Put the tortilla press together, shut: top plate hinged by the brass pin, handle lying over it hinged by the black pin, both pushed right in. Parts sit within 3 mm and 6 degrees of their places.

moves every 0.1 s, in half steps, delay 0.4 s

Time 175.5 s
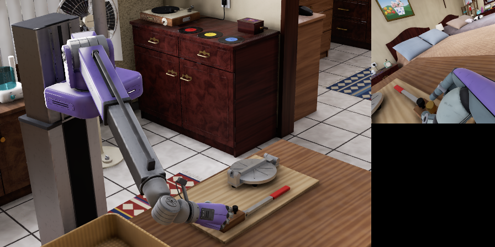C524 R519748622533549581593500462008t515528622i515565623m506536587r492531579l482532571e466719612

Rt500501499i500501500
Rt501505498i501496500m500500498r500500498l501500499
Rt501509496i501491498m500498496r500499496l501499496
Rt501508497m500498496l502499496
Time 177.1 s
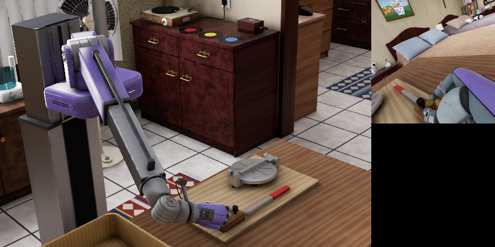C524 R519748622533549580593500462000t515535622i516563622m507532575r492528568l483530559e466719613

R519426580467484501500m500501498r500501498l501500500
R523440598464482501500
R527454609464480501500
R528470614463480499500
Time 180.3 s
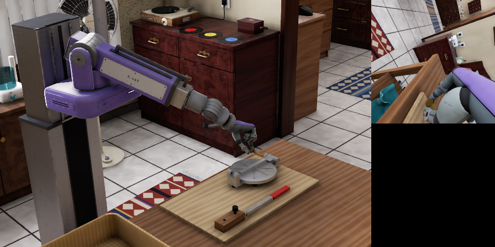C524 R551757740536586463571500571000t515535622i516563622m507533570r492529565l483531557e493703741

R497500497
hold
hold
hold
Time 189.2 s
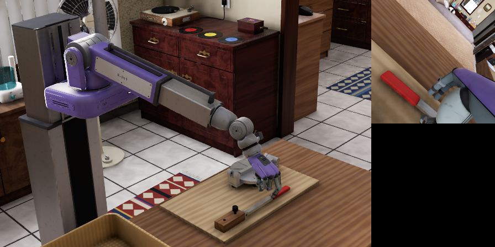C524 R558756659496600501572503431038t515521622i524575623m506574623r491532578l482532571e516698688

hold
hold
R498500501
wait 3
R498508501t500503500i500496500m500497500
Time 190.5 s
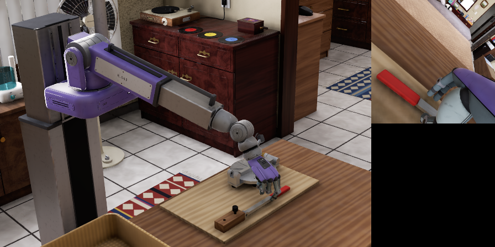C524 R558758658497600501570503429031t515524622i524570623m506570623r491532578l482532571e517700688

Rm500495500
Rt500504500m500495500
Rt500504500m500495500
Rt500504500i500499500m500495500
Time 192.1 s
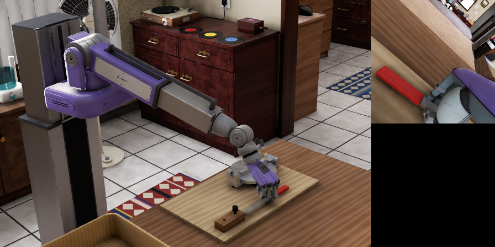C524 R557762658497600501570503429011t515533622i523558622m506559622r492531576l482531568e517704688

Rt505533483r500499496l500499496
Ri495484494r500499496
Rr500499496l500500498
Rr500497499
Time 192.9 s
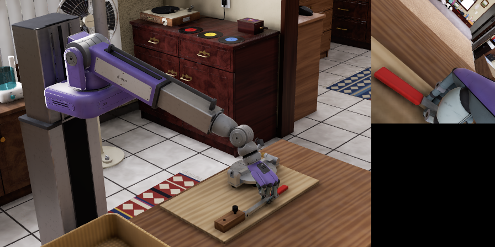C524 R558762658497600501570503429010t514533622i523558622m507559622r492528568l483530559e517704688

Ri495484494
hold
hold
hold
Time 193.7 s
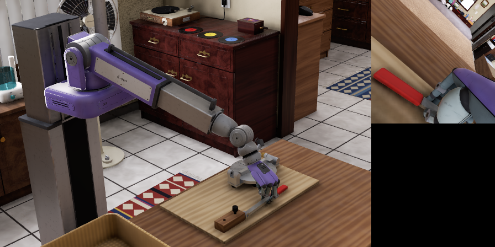C524 R558762658497600501570503429010t514533622i522557622m507558622r492526568l483530558e517704688

R495442525498500494500
R491438549493502488500
R488444574489504483500
R486456594488506482500
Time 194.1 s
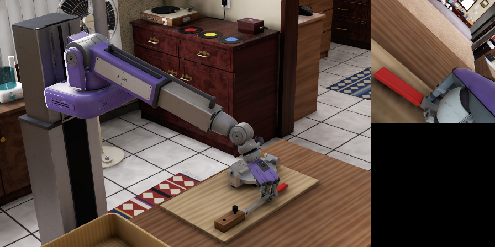C524 R557759659497600501570503429010t514533622i522557622m507558622r492526568l483530558e516703688

R484464606486506480500
R485472611485506479500
R483478612487504477500
R485484608488504479500
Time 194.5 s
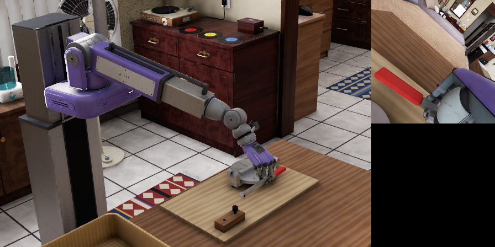C524 R556747669505600496569493427010t514533622i522557622m507558622r492526568l483530558e511694698

R484490601488504482500
R489494579491504486500
R492498550495504491500
R496500524498502494500
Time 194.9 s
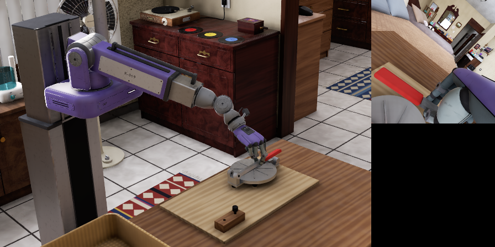C524 R554742691519597486564476427010t514533622i522557622m507558622r492526568l483530558e502693722

hold
hold
hold
hold
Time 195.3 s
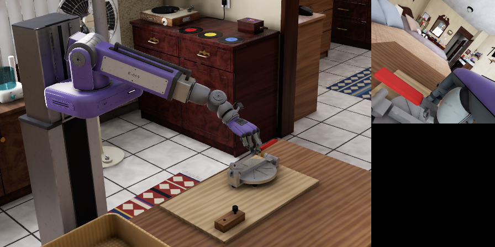C524 R552740705527594479559466427010t514533622i522557622m507558622r492526568l483530558e497695738

hold
R496502498
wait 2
R499500498
hold
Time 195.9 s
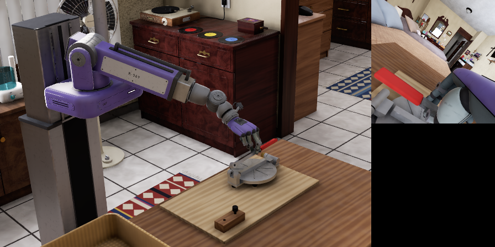C524 R552740705528594479559466427010t514533622i522557622m507558622r492526568l483530558e496696739

hold
R497508500
R500514500
R500516500
R498514501501498502500
R493514504
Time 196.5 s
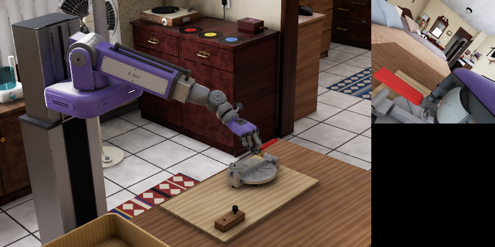C524 R552740705528594479559466427010t514533622i522557622m507558622r492526568l483530558e496696739

R491512505503500503500
R496514501510500512500
R503516495519500523500
R508516491523498528500
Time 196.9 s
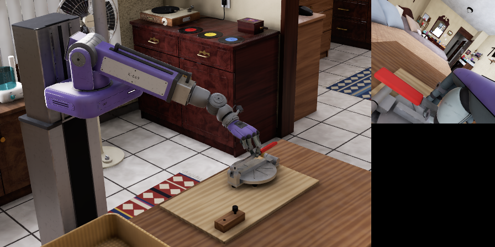C524 R552744706527594479560467427010t514533622i522557622m507558622r492526568l483530558e496698739

R506516492522498526500
R505514493516498520500
R503514497511500514500
R503512497505500509500
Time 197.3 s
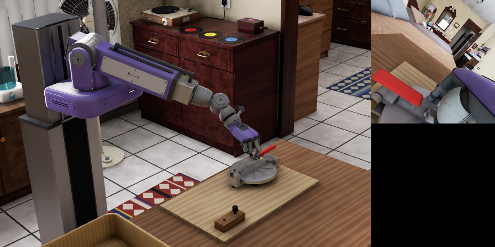C524 R552747706517598487563479425010t513533622i522557622m507558622r492526568l483530558e499697737

R500510497502500506500
hold
hold
R499502498t504526488i499488496m499488494
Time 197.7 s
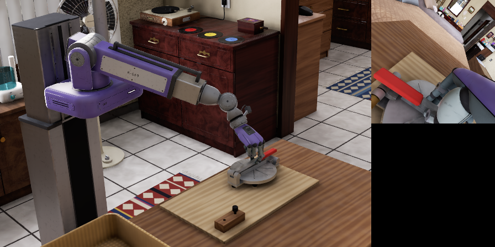C524 R553750705504600498565496424010t514533622i522557622m507558622r492526568l483530558e506695732

Rt501509497i500496499m500496498
Rt500499500i500501500m500501500
R497502500
Ri499501500m499501500
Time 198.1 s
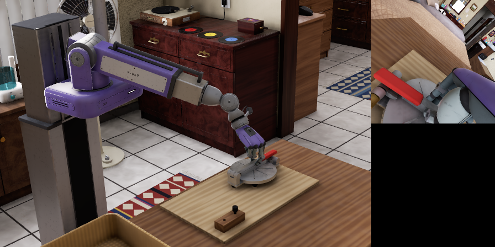C524 R553751705502600498565497424010t514533622i522557622m507558622r492526568l483530558e508695731

Rt501500500m500501500
Rt500498500i500502501m500503500
Rt501495500i500507501m500506500r500501502l500500502
Ri501507500r500502504l500500505
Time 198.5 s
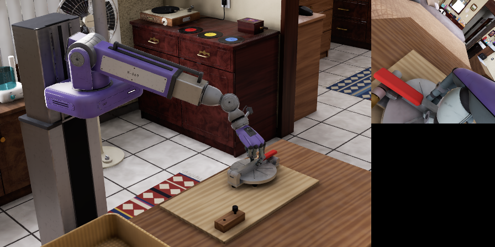C524 R553751705502600498565497424014t513531622i522559622m507560622r492526568l483530558e508695731

Rt501499500i502505500r499504507l499502509
hold
Rr500502504
Rr500501502l500501504
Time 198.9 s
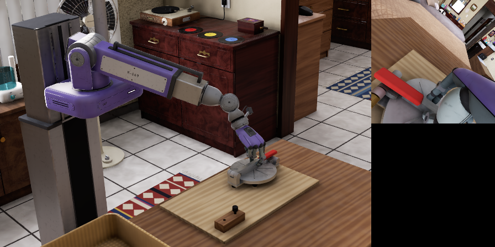C524 R553751705502600498565497424022t514527622i522564623m507565622r492526569l483530559e508695731

R499496498r500501502l500501502
R499490498l500501502
R496478495498500504500l500500502
R494470489495500507500
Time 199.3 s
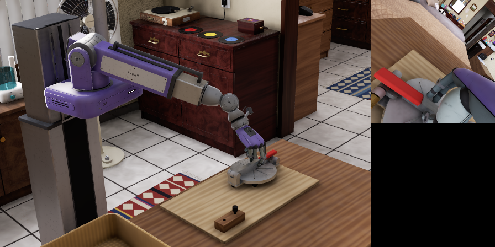C524 R553751705502600498565497424025t514527622i524567623m507567622r492530576l482532567e508695731

R492464478490500510500l500500501
R489460468487500513500
R487462462483500517500
R487470462483500517500
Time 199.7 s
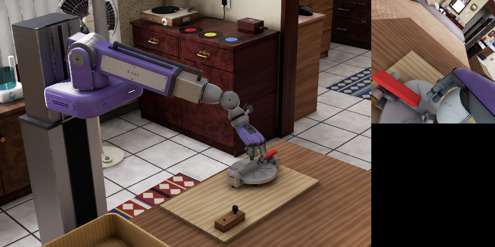C524 R553748704501600498565498424025t514527622i524567623m507567622r491531578l482532570e508693731

R490482469486500514500
R492492478490500510500
R495496488
hold
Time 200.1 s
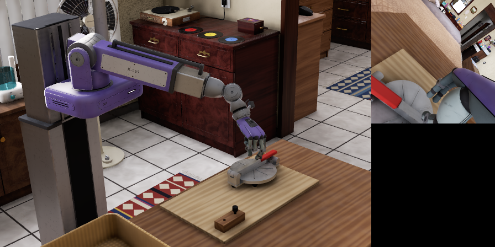C524 R551741699493599490565497424025t514527622i524567623m507567622r491531579l482532570e510687729

hold
hold
Rt500499500i500502500m499500500
Rt500492502i499511501m499493497
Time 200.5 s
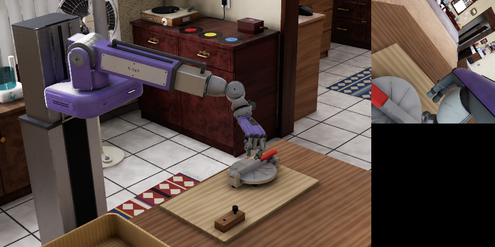C524 R549738694485597483566496425025t514527622i524567623m507567622r491531579l482532570e512685728

Rt500478502i497524499m498483488
Rt501470501i494530497m499478477
Rt501472498i494525495m501479474
Rt500482497i495514496m501487477
hold
Rm500497494
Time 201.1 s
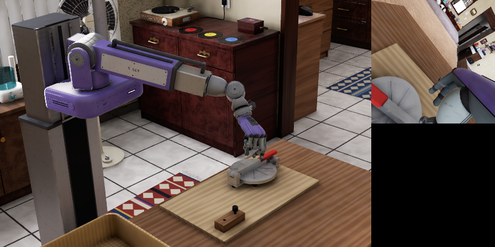C524 R549738694485597482566496425041t514513624i522584623m505554615r491531579l482532570e512685728

Rt500499500m500499498
R495502494498500501500t501505500i500497501
R493502482494500505500t501508500i500494502
R487504462490502510500t500511500i499491502
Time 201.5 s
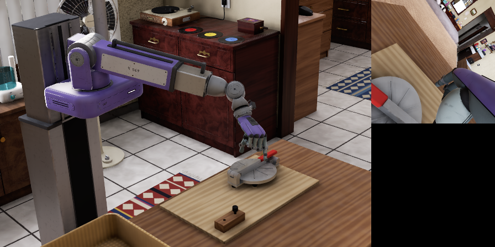C524 R549738694485597482566496425065t515491622i516604619m506537588r491531579l482532570e512685728

R480506441486502517500t499511500i499490502
R475508422479502522500t500511500i500491502
R472510412475502526500t500511500i500495501
R470510406474502529500t500509500i500495501
R468512404476504530500t500507500i500493501
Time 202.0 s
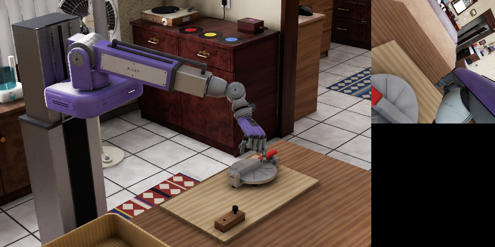C524 R548738690482596479566496425054t515498622i515598620m506536587r491531579l482532570e513686726

R468512404477504529500t500505500i500491501
R470514403477504529500t500504500i500490500
R469516402476502530500t500504500i500494500
R469520402477504532500t500504500i500495500
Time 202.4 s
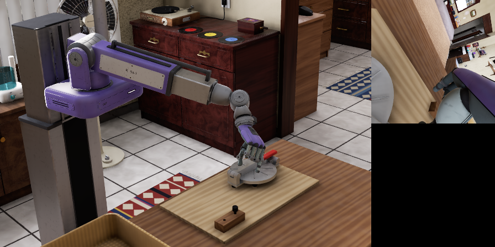C524 R543740673466587466565496424037t515511622i515589622m506536587r491531579l482532570e516690718

R469524409478504531500t500497500i500495500m500500499r500500499
R473528416482504528500t501508498i501484498m500499497r500499497l501500498
R477526431483502524500t500498500i499499500m501500500r500500499l500500501
R484522451487502516500t500501500m500500501
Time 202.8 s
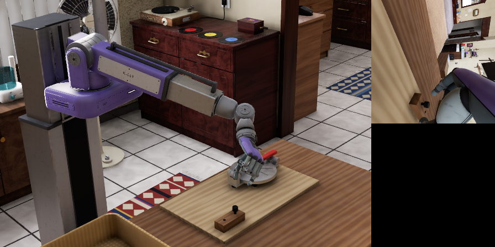C524 R536742653448573454564497423025t515517622i515578623m506536587r491531579l482532570e520698706

R488516473492500509500t500504499i500499500m500500501l500500501
Rt500501500i500503500l500501501
R497502497498500501500
hold
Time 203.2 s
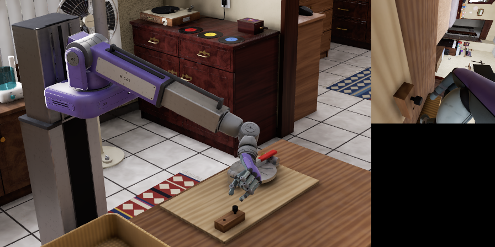C524 R531746636435555448562500422016t516521621i516568622m506536585r491531577l482532569e523708694

hold
hold
hold
R496508501t500503500i500498500
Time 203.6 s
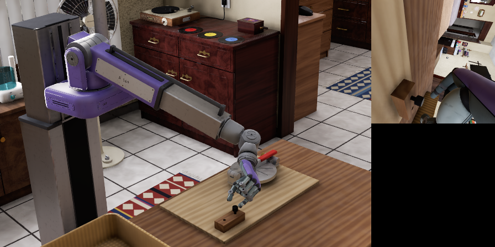C524 R529747633432550446562500422018t515521621i515573623m506536587r491531578l482532570e524712692

R496516501t500504500i500497500
R497524500i500496500
R498526501t500504500
R498522501i500497500
R498514501t500503500i500497500
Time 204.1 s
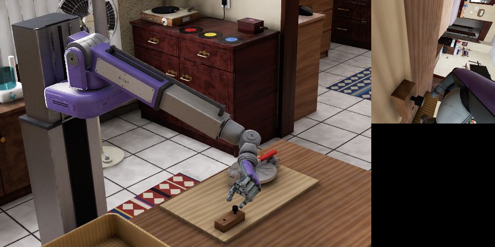C524 R529748633432550446562500422018t515522622i515574623m506536587r491531578l482533570e524712692

R497508500t500503500i500497500
Rt500503500i500497500
Rt499503500i500496499
Rt499503500i500496499
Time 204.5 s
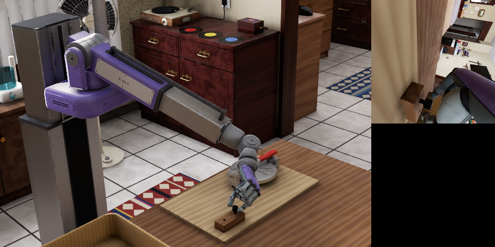C524 R529753633432550446562500422012t515526622i515570623m506536586r491531578l482533570e524716692

Rt500504501
Rt500504500i500502500
Rt500504500
Rt500505500i500502501
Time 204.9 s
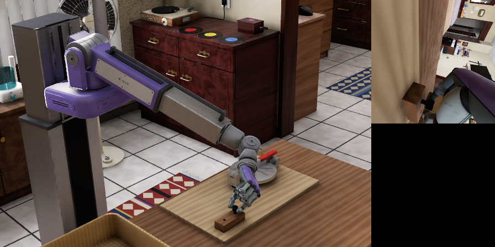C524 R529753633432550446562500422006t515530622i515565622m506536587r491531578l482533570e524717692

Ri499502501
Rt500499500i499500500
Ri500496499
hold
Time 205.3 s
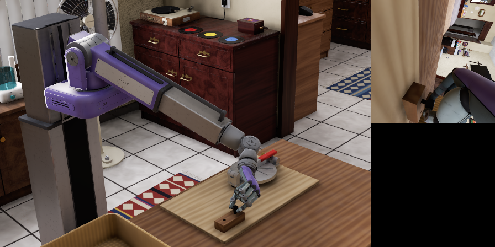C524 R529753633432550446562500422002t515534622i516566622m506536587r491531578l482533570e524717692

Ri500499500
Rt501505499i500503501
Rt501509497i500498500m500499497r500499497l501499498
Rt501511497i501494499m500498496r500499496l502499496
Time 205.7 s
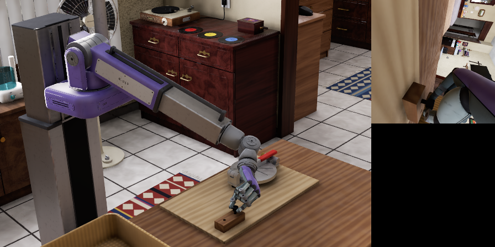C524 R529753633432550446562500422002t515533622i515565622m506536587r491531578l482533570e524717692

Rt501511497i501492499m500498496r500499496
Rm500498496r500499496l502499496
Rm500498496r500499496l501499496
Rm500499496r500499496l501499496
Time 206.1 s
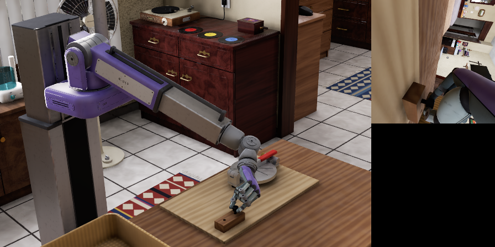C524 R529753633432550446562500421000t515536622i515565623m506535585r491531577l482532569e524717692

R499500498m501499496r500499496l501499496
R499494498m501499496r500499496l501500496
R500486500m500499496r500499496
R498472501502500499500m500499496r500499496
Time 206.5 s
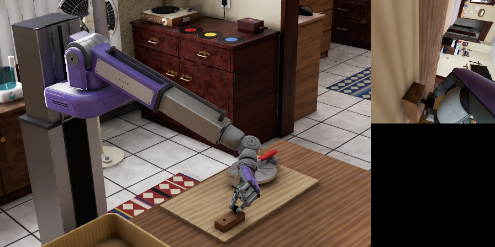C524 R529753633432550446562500421000t515536622i516564623m506533580r492530573l483531563e524717692

R497462505502502496500t501511496m500500496r500500496l500501498
R495458512500506487500
R492462522499510480500
R490466532500512472500m500500497r500500497
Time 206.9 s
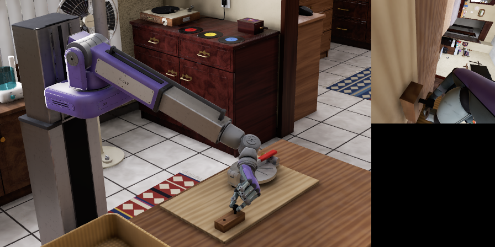C524 R529751633432550446562500421000t515536622i516564622m507532575r492528568l484530559e524716692

R489470537499516467500
R489476543499518464500
R488478546501518466500
R487480547501518466500
